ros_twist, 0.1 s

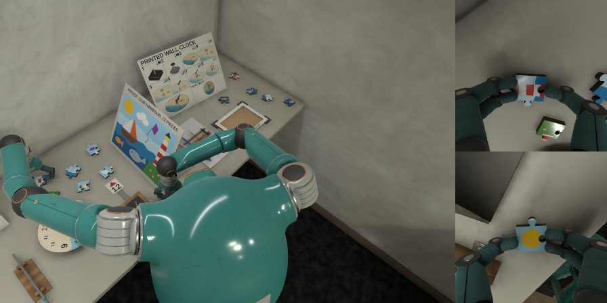R 280 96 7, -1 0 -100, -40 -92 0, 38, tips 0 -27 130, 12 28 130, -12 27 130. L 497 597 6, 1 2 -100, 6 -100 -2, 38, tips 0 28 130, 12 -27 131, -12 -27 130. Base. Camera -297 113 1077, 56 -22 -80, -28 -96 7

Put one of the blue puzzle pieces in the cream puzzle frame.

right_twist: {linear: {x: 0.001, y: 0.001, z: 0.012}, angular: {x: 0.00, y: 0.00, z: 0.00}}
right_gripper: {position: 0.037}
right_thumb: {thumb_x: 0.000, thumb_y: 0.021, thumb_z: -0.006}
right_index: {index_x: 0.000, index_y: -0.012, index_z: -0.010}
right_middle: {middle_x: 0.000, middle_y: -0.012, middle_z: -0.009}
left_twist: {linear: {x: 0.000, y: 0.000, z: 0.000}, angular: {x: 0.00, y: 0.00, z: 0.00}}
left_gripper: {position: 0.036}
left_thumb: {thumb_x: 0.000, thumb_y: -0.023, thumb_z: -0.007}
left_index: {index_x: 0.000, index_y: 0.000, index_z: 0.000}
left_middle: {middle_x: 0.000, middle_y: 0.004, middle_z: -0.011}
cmd_vel: {linear: {x: 0.000, y: 0.000}, angular: {z: 0.00}}
